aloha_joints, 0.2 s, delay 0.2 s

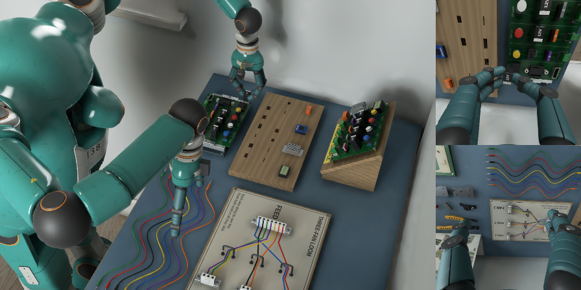R joints 93 66 -65 113 104 -95 -22, 401 -180 262, 0 0 -100, 0 100 0, 126, tips 0 -75 146, 12 74 147, -12 74 147. L joints 90 91 -106 104 97 -56 23, 410 435 86, 6 -1 -100, -99 9 -6, 8, tips 0 12 144, 12 -13 146, -12 -14 146. Torso joints 487. Base. Camera 654 -1151 1357, -14 72 -68, 97 24 5
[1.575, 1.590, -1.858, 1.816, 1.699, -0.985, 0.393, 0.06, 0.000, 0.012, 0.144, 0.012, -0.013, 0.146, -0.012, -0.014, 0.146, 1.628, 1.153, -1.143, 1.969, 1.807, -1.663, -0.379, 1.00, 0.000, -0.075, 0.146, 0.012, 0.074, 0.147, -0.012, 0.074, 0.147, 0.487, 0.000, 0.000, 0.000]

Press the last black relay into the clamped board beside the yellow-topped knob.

[1.581, 1.660, -1.918, 2.036, 1.550, -0.925, 0.596, 0.00, 0.000, -0.021, 0.122, 0.012, 0.016, 0.131, -0.012, 0.015, 0.131, 1.624, 1.149, -1.146, 1.965, 1.805, -1.661, -0.381, 1.00, 0.000, -0.075, 0.146, 0.012, 0.074, 0.147, -0.012, 0.074, 0.147, 0.488, 0.000, 0.000, 0.000]
